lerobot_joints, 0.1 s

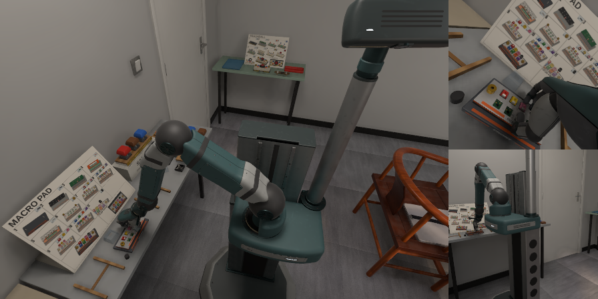R joints 89 48 113 -17 6, 88 -538 771, 6 1 -100, -7 -100 -1, 12, tips 18 29 106, 17 68 108, 6 43 74. Torso joints 617. Base. Camera 520 -33 1691, -74 -16 -65, -22 98 1
{"j1.pos": 89.0, "j2.pos": 47.6, "j3.pos": 113.4, "j4.pos": -17.3, "j5.pos": 6.0, "grip.pos": 12, "thumb_x.pos": 17.6, "thumb_y.pos": 28.8, "thumb_z.pos": 106.5, "index_x.pos": 17.1, "index_y.pos": 68.3, "index_z.pos": 108.2, "middle_x.pos": 5.7, "middle_y.pos": 43.0, "middle_z.pos": 74.1, "t1.pos": 616.9, "forward.pos": 0.0, "left.pos": 0.0, "turn_left.pos": 0.0}

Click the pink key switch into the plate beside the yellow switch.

{"j1.pos": 89.4, "j2.pos": 48.2, "j3.pos": 112.8, "j4.pos": -16.7, "j5.pos": 5.7, "grip.pos": 15, "thumb_x.pos": 17.5, "thumb_y.pos": 29.0, "thumb_z.pos": 106.4, "index_x.pos": 15.0, "index_y.pos": 72.8, "index_z.pos": 112.2, "middle_x.pos": 5.7, "middle_y.pos": 43.0, "middle_z.pos": 74.2, "t1.pos": 616.4, "forward.pos": -0.1, "left.pos": 0.0, "turn_left.pos": 0.0}
